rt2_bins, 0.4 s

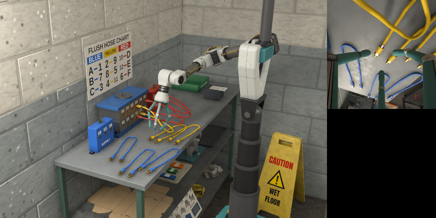R 503 141 70, 1 36 -93, -100 7 1, 59, tips 0 -36 199, 31 18 199, -31 18 200. Base. Camera -649 1847 1027, 50 -78 -38, -84 -54 1

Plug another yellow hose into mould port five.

0 130 128 105 128 128 130 191 128 135 128 123 125 128 134 124 128 128 128 128
